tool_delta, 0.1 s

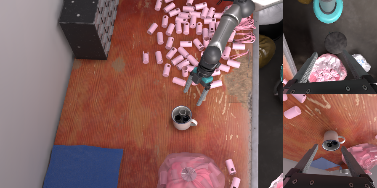R 23 1575 818, -36 88 -31, 60 -3 -80, 74. L 660 1489 843, 0 100 0, 99 0 -13, 80. Camera 1720, -11 88 47, 99 12 0

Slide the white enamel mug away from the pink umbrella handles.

R516511481503519498506 L500500500
